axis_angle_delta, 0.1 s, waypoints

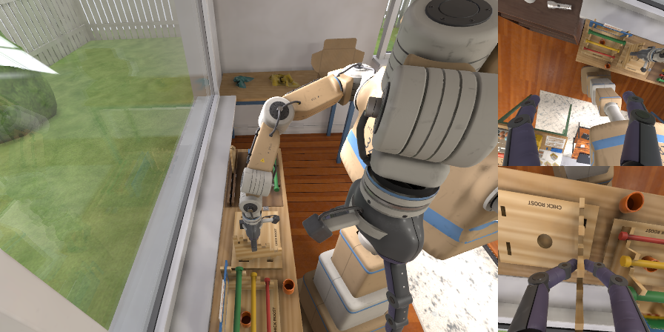R 437 -103 1007, 0 1 -100, 22 98 1, 3, tips 0 -11 145, 0 8 146. L 389 242 1462, 0 0 -100, 0 -100 0, 126, tips 0 75 146, 0 -74 147. Base. Camera 562 361 1800, -19 -72 -67, -95 30 -4

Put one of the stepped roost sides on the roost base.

right position: 1.3 -0.4 0.2; rotation: 0.15 -0.04 -0.99 5.5; gripper: 0.0; thumb: 0.0 1.8 -0.9; index: 0.0 -2.6 -1.5
left position: 0.0 0.0 0.0; rotation: 0.29 -0.94 0.19 0.1
base: 0.0 0.0 0.0
